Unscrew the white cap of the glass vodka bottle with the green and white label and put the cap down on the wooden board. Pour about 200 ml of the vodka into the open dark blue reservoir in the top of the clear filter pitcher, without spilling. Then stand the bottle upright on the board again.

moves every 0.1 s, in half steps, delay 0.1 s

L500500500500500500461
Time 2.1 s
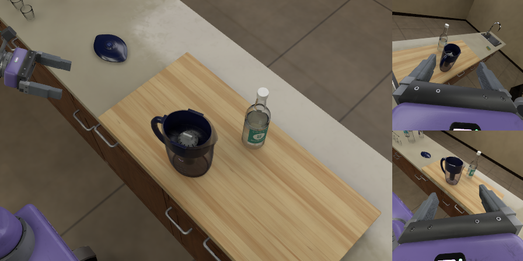C560 R478710297517546587594466499094e393689240 L418709411594533492499480402094e316688356

R505502504 L503500500507502500500
R511506509 L509502502520506500500
R521514516500502503500 L518504503543514500500
R535520524 L525504504566522500500
R549526535502504504500 L536506505580528501500
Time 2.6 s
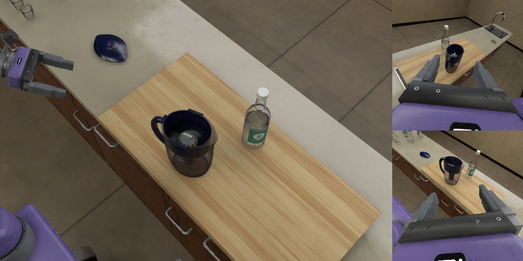C560 R481712300517546587595468498094e396688241 L420709411593535493492503400071e317687357

R560534543501506506500 L546508505586530503500
R566540548501506506500 L551508506586530506500
R570540551501506506500 L554508506587532508500
R571540552501506506500 L554510506586534510500
R572542550501506506500 L554510506583536510500
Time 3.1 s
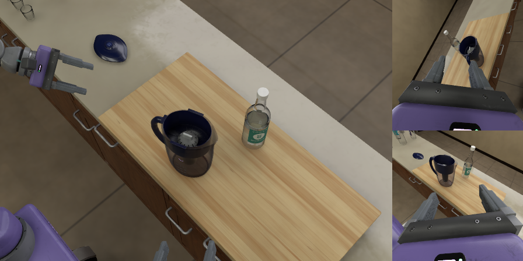C560 R498721313519546587596472494094e412684245 L433711413589545498464570439055e325685362

R572542550501506506500 L552510507583538510500
R571540552502506507500 L552510507581540512500
R571540552504506505500 L552510507579542512500
R571540552502506504500 L552512504579544512500
R571542552501506506500 L552514504579544512500
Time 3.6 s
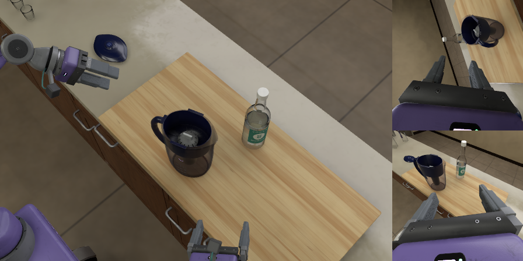C560 R517733327520546586597478489094e434684256 L448714415584555504446582519055e338683366

R571542552501508506500 L552514504576546513500
R568540552502508504500 L552516504576548513500
R563540556502506504500 L550518503574550512500
R552544560501506506500 L550518503573552513500
R540544566502506507500 L549518505573552513500
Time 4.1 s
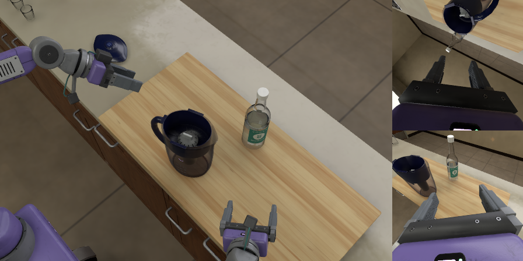C560 R534744342522547585597483484094e453689270 L462718416579561509463536586055e352682368

R525544572504506505500 L549518505572554515500
R514548577502506504500 L550518503572554515500
R506548580501506506500 L550518503571554516500
R505548582501504506500 L550520503569556515500
R504548581502504504500 L550520503568556517500
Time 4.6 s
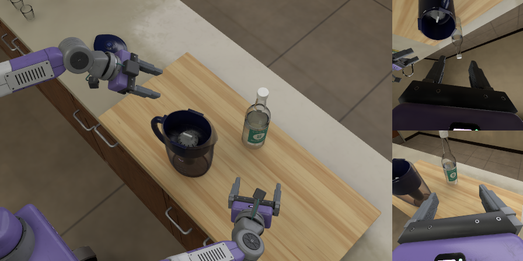C560 R539757363523547585597489479094e464696282 L475723417574566512512470595055e366685372

R504550581502506504500 L550518503568558517500e555518504
R502550582501506506500 L550518503568558517500e556520505
R502550582501506506500 L550518503567558518500
R502548582501504506500 L552518504565560520500
R502548582501504506500 L551518506565562520500
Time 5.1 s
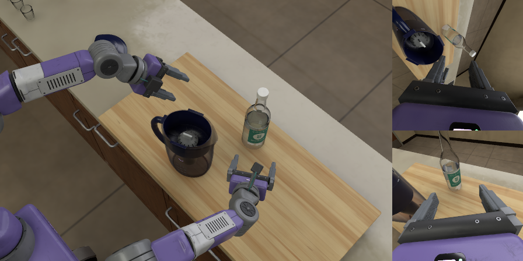C560 R540771385525548584597495475094e471706296 L489729418569571515561432540055e381690374

R504548581502506504500 L550518503564562519500
R503548578502506504500 L549518502563562520500
R503542568500504503500 L543516503561562519500
R502534560500504503500 L536512502560564521500
R503524542 L526508502549554518500
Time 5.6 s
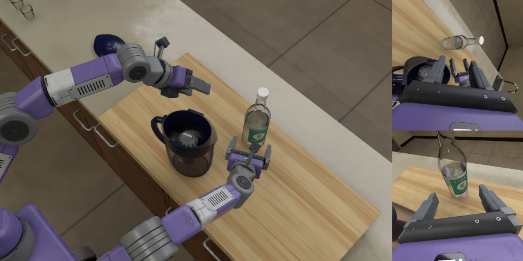C560 R540783405526548584596499471094e475719311 L502733419565574518574446460055e395701378

R501516526502502501500 L517506501533536510500
R500508513 L508502499518520503500
L503500500
R499500502
hold
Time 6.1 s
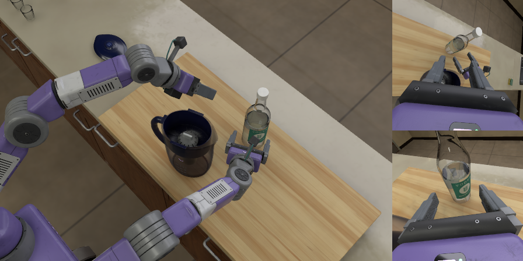C560 R540786411527548584595500470094e475725316 L505734420564575519564463433055e401706379

hold
hold
Re513506487
Re519510475
Re521512473
R501500498e518512476
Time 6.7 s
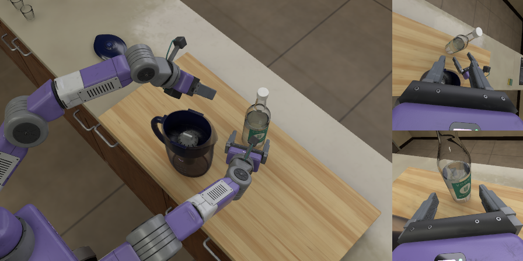C560 R540787411527548583595500470094e477726313 L505734420564575519564463433055e401706379

Re516512479
Re515512481
Re513512483
Re512512484
Re513514487
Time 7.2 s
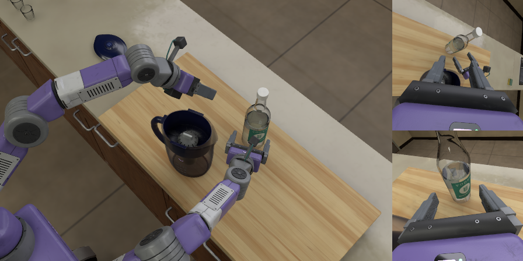C560 R540786411527548583595500470094e482729308 L505734420564575519564463433055e401706379

R504504508
R507510518
R510518536
R516528548
R517530553
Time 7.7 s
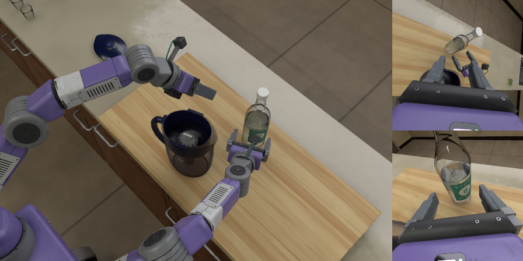C560 R542789415527548584595500470094e482734311 L505734420564575519564463433055e401706379

R518528549
R514522541
R510518533
R510512523
R505508514e478580529
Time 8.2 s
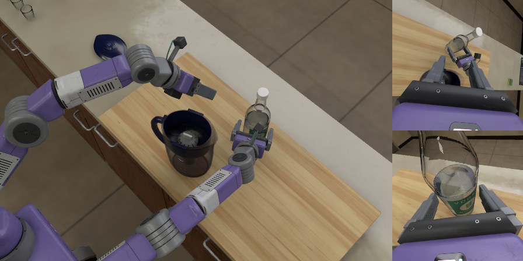C560 R546796427526548583595500470094e477753327 L505734420564575519564463433055e401706379

R501504506e488550516
Re495520504
R500498500
R500500500500500500460
R500500500500500500460
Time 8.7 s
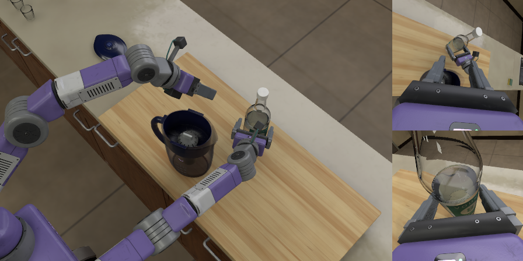C560 R546797428527548584595500470094e473765331 L505734420564575519564463433055e401706379

R500500500500500500460
hold
R500500500500500500460
R499500502500500500490
R499500502500500500490
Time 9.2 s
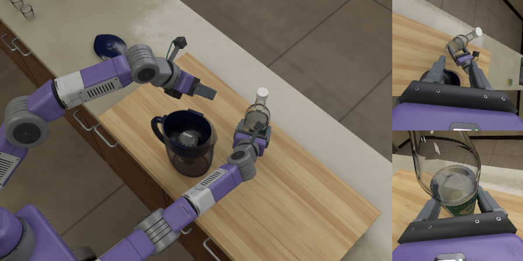C560 R546797428527548583595500470079e473765331 L505734420564575519564463433055e401706379

R499494502500500500490
R499484502e506482499
R499470502e508464496
R500452500e505464496
R503448500e500478500
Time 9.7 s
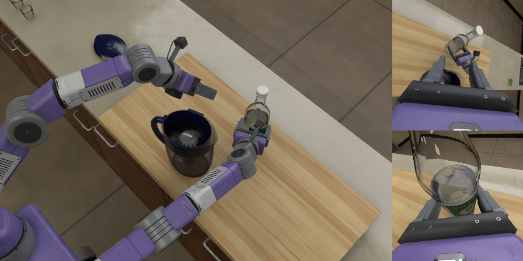C560 R546795429526550583595500470079e474761331 L505735420563575519564463433055e401706379

R501460498e499492502
R501476498e500496500
Re501498498
hold
R498492499
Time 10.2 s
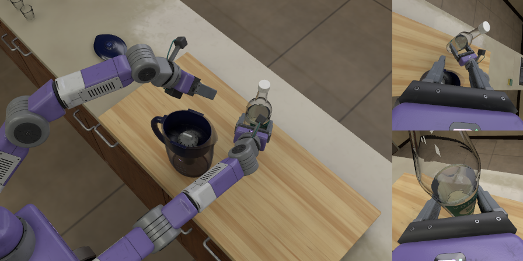C560 R546789429526549583595500470079e474758331 L505735420564575519564463433055e401706379

Re501498498
Re499512502
Re498518503
Re498518503
Re498518503
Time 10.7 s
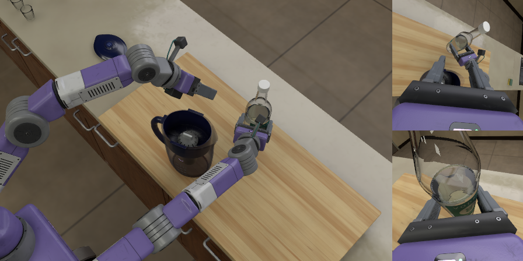C560 R546788429526549583595500470079e474755330 L505735420564575519564463433055e401706379

R500492500502498497500
R502490501503496492500 L498498499
R500490503504496488500
R498486503503494482500
R495484504503490477500
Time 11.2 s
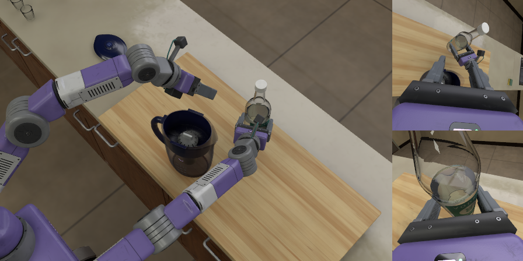C560 R546788429527546585596494472079e475754329 L505735420564575519564463433055e401706379

R495482504504488475500
R495482504504486475500
R496480505503486472500
R496482505503488472500
R494482505505488474500
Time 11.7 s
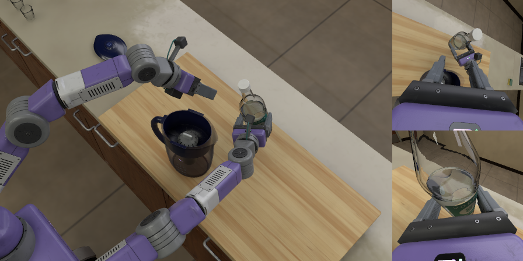C560 R545784431527537589594471483079e477750326 L505735420564575519564463433055e401706379

R494482505503488472500
R494482505503488472500
R494484505505486474500
R494484505505486474500
R495484504504488475500
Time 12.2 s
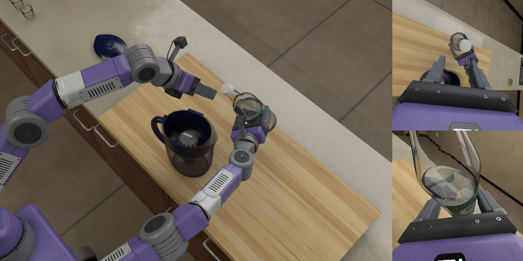C560 R544781433524527593585449493079e479753323 L505734420564575519564463433055e401706379

R495484504503490480500
R493488502502492484500
R496490502503496490500
R498492499502498494500
R498494499
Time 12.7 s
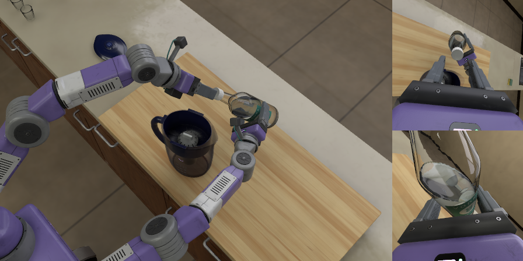C560 R543779434522522595577436497079e479755323 L505734420564575519564463433055e401706379

hold
hold
hold
hold
R498492499
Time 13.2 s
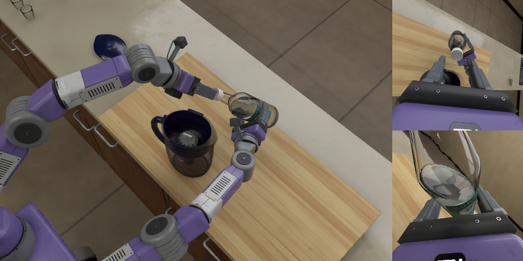C560 R543779434521522595577436498079e479755323 L505735420564575519564463433055e401706379

hold
R498492499
hold
hold
L506508502
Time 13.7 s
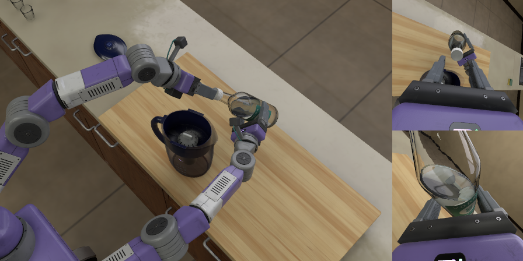C560 R543779434521522595577436498079e479755323 L505734420564575519564463433055e401706379

L514518505
L523528510499502502500
L529532512
L527532511
L520524507
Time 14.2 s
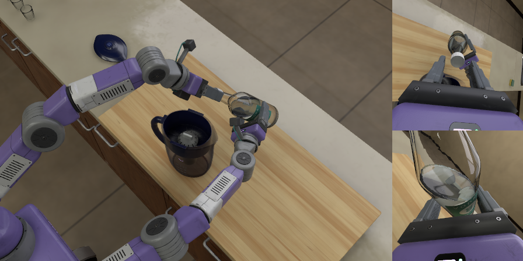C560 R543779434521522595577436498079e479755323 L511741422563576518564463433055e407714380

L512516504
L509510502
hold
hold
hold
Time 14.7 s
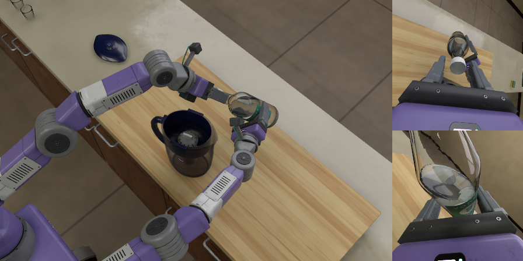C560 R543779434521522595577436498079e479755323 L514745424563575518564463433055e413721380

L497498498500500500460
L498498499500500500460
L500500500500500500460
hold
L498498499500500500460
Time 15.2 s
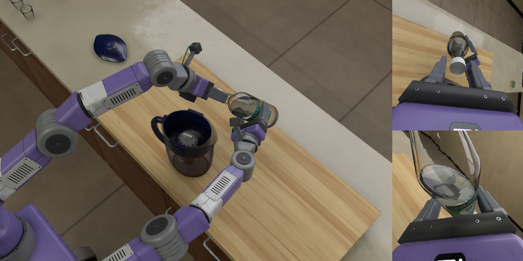C560 R543779434521522595577436498079e479755323 L514745424563575518564463433042e413722380

L497498498500500500465
hold
L498498499
hold
hold
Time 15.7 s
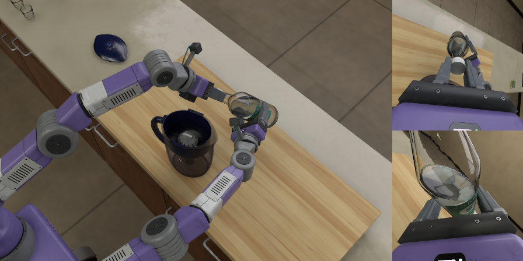C560 R543779434521522595577436498079e479755323 L514745424563576518564463433032e413722380

hold
hold
hold
L495498496
hold
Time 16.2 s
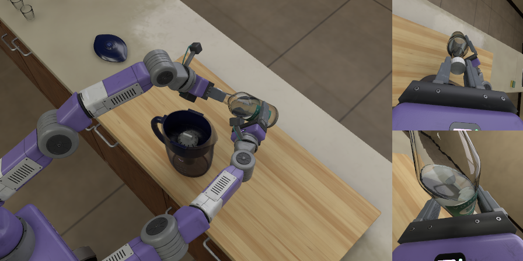C560 R543779434521522595577436498079e479755323 L514745424563576518564463433032e413722379

hold
hold
hold
L497496498485482496500
L496496499467462490500
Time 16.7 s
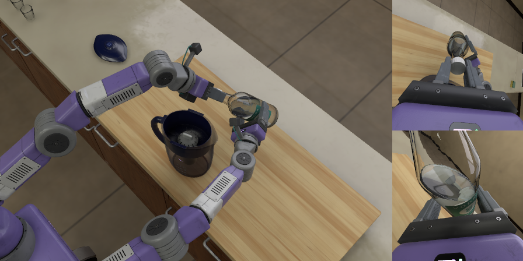C560 R543779434521522595577436498079e479755323 L514745423563575518565462434032e412721380

L496496499448440486500
L496496499436424481500
L497496498431418482500
L497496498431418482500
L497496498431418482500
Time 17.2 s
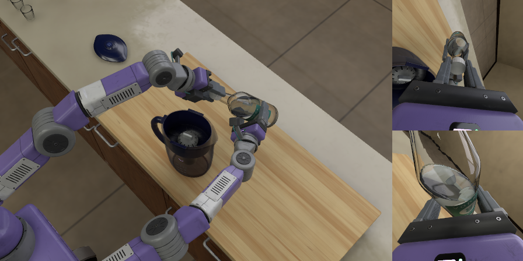C560 R542779434521522595577436498079e479755323 L514745423564575518575434509032e412719379

L495498496431418482500
L494498498431418482500
L494498498431418482500
L494496498429418484500
L495496496429418484500
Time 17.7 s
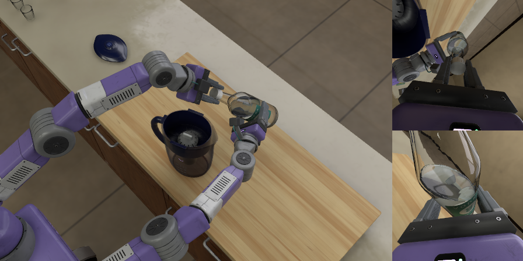C560 R542779434521522595577436498079e479755323 L514744423564575519523458588032e412718378

L495498496431420482500
L495498496431420482500
L494498498429418484500
L495498496428418483500
L495498496428420483500
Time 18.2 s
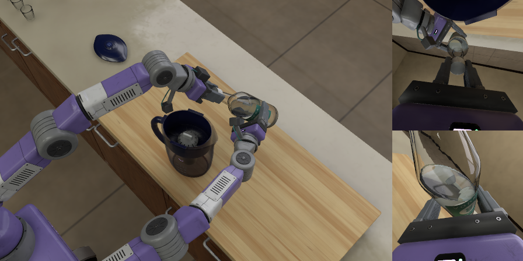C560 R542779434521523595577436498079e479755323 L514744424564575519450522584032e413719377

L494498495429420484500
L494498495431420482500
L494498495429418481500
L494496495428418483500
L495496496429420481500
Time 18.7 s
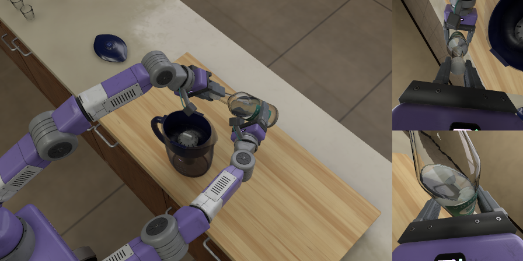C560 R543778434522522595576435498079e479755323 L513744424563575519424565500032e413718376

L496498495429420481500
L496496495429420481500
L496496495429420481500
L495496496433422482500
L494496498450440487500
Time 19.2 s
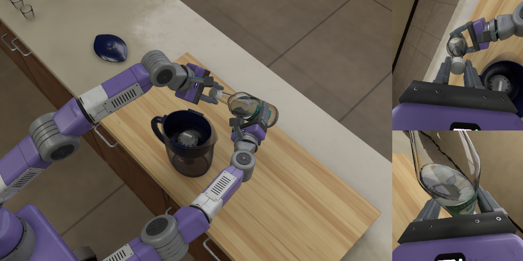C560 R543779433521522595577436498079e480755323 L513744423563575518470546416032e414718375

L497496498469462491500
L494494498484482495500
L494494495
L495494496
hold
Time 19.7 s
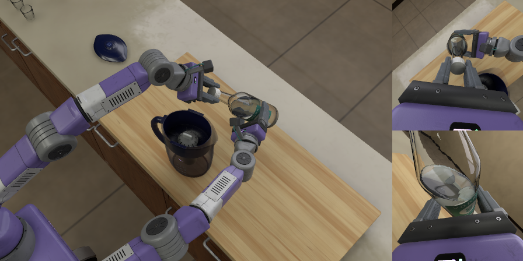C560 R543779434521522595577436498079e479755323 L512743423563575518494527404032e413716374

hold
hold
L491492498
L484484495
L471480498500500503500
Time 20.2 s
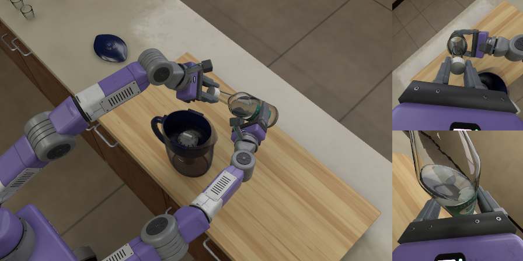C560 R543779434521522595577436498079e479755323 L511742423563575518494528404032e412715374

L460486507499500504500e479466489
L450510522497500510500e480476500
L442538539496500515500
L439560554497500518500
R500494500 L437568560495500519500
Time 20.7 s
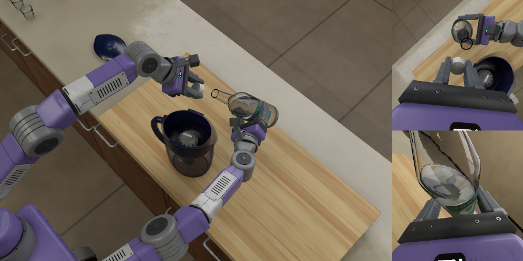C560 R543779433521522595577436498079e479755323 L499745429557581516492525404032e407708374

R500490497502500497500 L438570558494500521500
R501486496501500496500 L438572558494500521500
R503478492500498493500 L438572558495500519500
R502472491501498488500 L437570555495500519500
R504466488501498486500e512486481 L440576545494500521500
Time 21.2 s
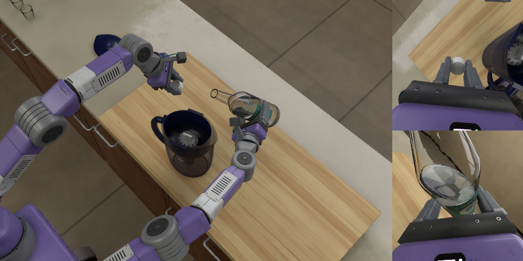C560 R543776433522522595574433499079e480754322 L482765445541590512488518402032e405714384

R507458485501496483500e511486483 L447582530495500524500
R508456483500496480500e509482482 L454592510493500525500
R506456482500496480500e510480480 L458598496493502525500
R503460482500496480500 L460604487494502528500
R503462482500496480500 L461600485495500526500
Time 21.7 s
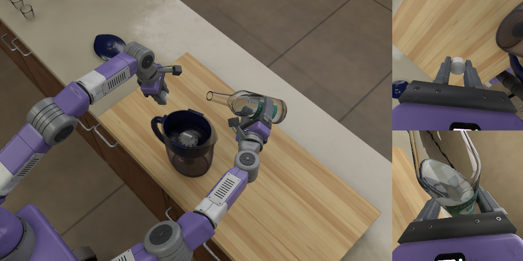C560 R545767429522519596562421501079e482749317 L469790449520598505484509402032e407725390

R501472483500498480500 L463596486493500525500
R496476482500498480500 L469588488494500521500
R493484482499496482500 L477570490496500515500
R492486481499494482500 L486552495498500509500
R491488483500496480500 L494536498
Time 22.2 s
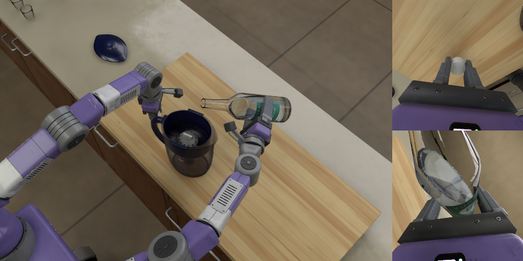C560 R545762424522516596546411504079e485745310 L462813446501600500483500401032e412737391

R491488483500498480500 L498528499
R491490486499496484500 L500520497
R493490487501496488500 L498512499500500500523
R494492491502498491500
R496494495 L500502500
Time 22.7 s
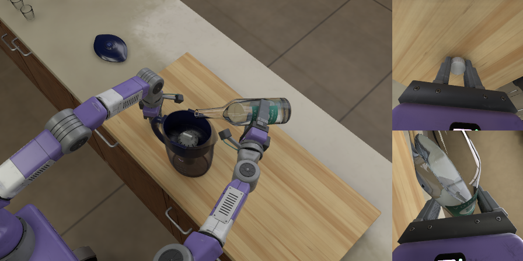C560 R543760420522513597532405506079e488745303 L461819446500600500483500402032e413741392

R500496497501500498500
R497496500501500498500
hold
hold
hold
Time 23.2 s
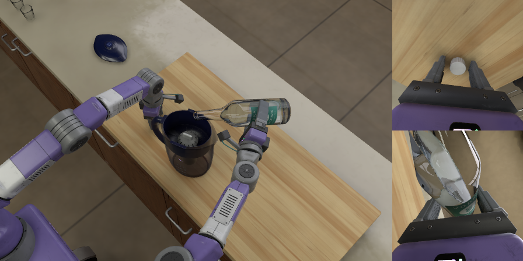C560 R543760420522514597530405506079e489745301 L462819446500600500483500402055e413741392

hold
R500486500504500491500 L498494499
R500476500506500482500 L498482499
R501468498505500476500 L498464499501500498500
R501462498507500475500 L497450500502502497500
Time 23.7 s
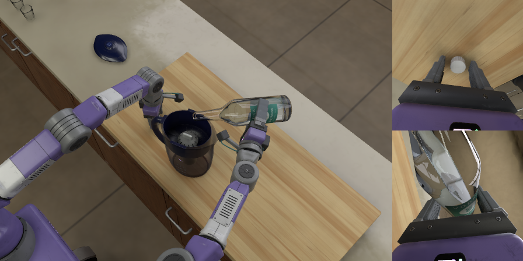C560 R543758420523509597522403504079e489746301 L462816446500600500483500401055e413741392

R501456498508500473500 L496450505507502490500
R501456498509500474500 L497458510514500485500
R500468497506500482500 L496464512519500482500
R498486499 L495468514523500477500
R497492500 L495468516524500475500
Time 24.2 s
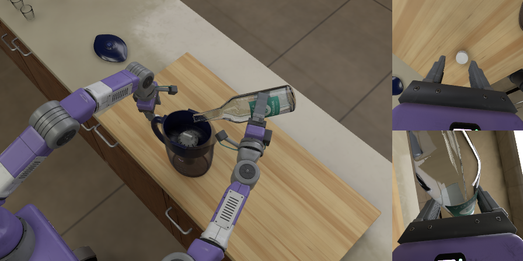C560 R544749420524500597501400499079e490750300 L461805448512599512483514402055e409725388

R497492500 L494468518523500473500
L494468518523500473500
R498492499503500500500 L493468515524500475500
L495468514524500475500
R498494499 L496468515524500475500
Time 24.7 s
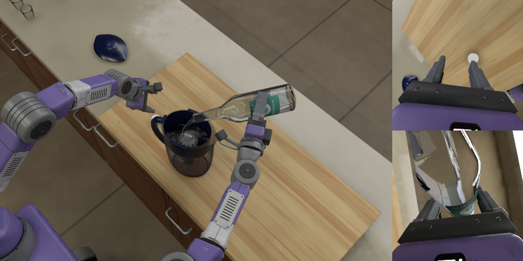C560 R544749420524499597501400499079e490750300 L460797453534588533489539408055e400709383

R497494500501500498500 L492468517524500475500
R497492500 L493470515521500476500
L494476511516500482500
L496484505510500490500
R500494497 L499492502
